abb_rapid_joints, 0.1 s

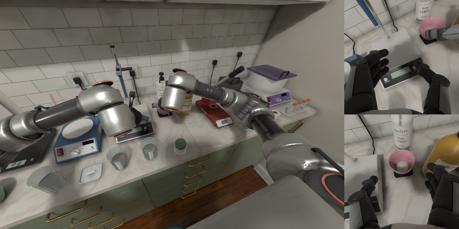R joints 72 37 -61 119 -145 101 -20, 612 -167 133, 77 -10 -63, -13 -99 0, 110, tips 0 -65 145, 23 63 147, 0 63 147, -23 63 147. L joints 83 20 -74 118 -142 96 -34, 564 0 146, 78 -14 -61, -37 -89 -27, 58, tips 0 38 145, 23 -37 146, 0 -37 146, -23 -37 146. Torso joints 665. Camera 129 -29 503, 71 -25 -66, -34 -94 0
T_ROB_R: MoveAbsJ [72.5,36.9,-60.9,119.1,-145.5,100.8,-20.2], vmax, fine, tool0;
T_ROB_R: g_MoveTo 110.3;
T_ROB_R: Set_thumb [0.0,-65.1,144.7];
T_ROB_R: Set_index [23.0,63.2,146.5];
T_ROB_R: Set_middle [0.0,62.9,146.7];
T_ROB_R: Set_ring [-23.0,63.2,146.7];
T_ROB_L: MoveAbsJ [83.4,20.3,-73.7,117.6,-141.6,96.5,-34.2], vmax, fine, tool0;
T_ROB_L: g_MoveTo 57.7;
T_ROB_L: Set_thumb [0.0,38.3,144.9];
T_ROB_L: Set_index [23.0,-37.1,146.5];
T_ROB_L: Set_middle [0.0,-37.1,146.5];
T_ROB_L: Set_ring [-23.0,-37.1,146.5];
Set_torso [665.3];

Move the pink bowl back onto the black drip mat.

T_ROB_R: MoveAbsJ [71.7,36.4,-63.7,115.8,-146.2,98.8,-18.4], vmax, fine, tool0;
T_ROB_R: g_MoveTo 110.6;
T_ROB_R: Set_thumb [0.0,-64.9,144.7];
T_ROB_R: Set_index [23.0,63.1,146.4];
T_ROB_R: Set_middle [0.0,63.2,146.6];
T_ROB_R: Set_ring [-23.0,63.4,146.7];
T_ROB_L: MoveAbsJ [83.4,20.2,-73.8,117.6,-141.7,96.5,-34.3], vmax, fine, tool0;
T_ROB_L: g_MoveTo 58.4;
T_ROB_L: Set_thumb [0.0,38.2,144.7];
T_ROB_L: Set_index [23.0,-37.6,146.5];
T_ROB_L: Set_middle [0.0,-37.6,146.5];
T_ROB_L: Set_ring [-23.0,-37.6,146.5];
Set_torso [666.2];
